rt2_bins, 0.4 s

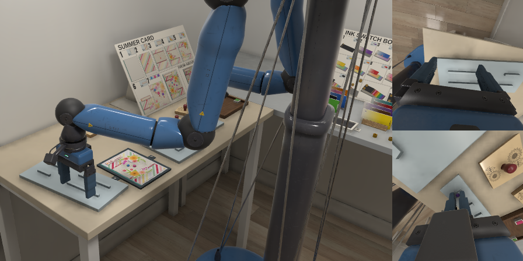R 286 -205 32, 0 0 -100, 74 -68 0, 12. L 421 341 72, 0 0 -100, 97 -23 0, 94. Base. Camera -244 1160 810, 32 -82 -48, -92 -39 5

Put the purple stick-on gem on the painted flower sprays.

0 128 128 133 128 128 128 231 128 128 128 128 128 128 1 128 128 128
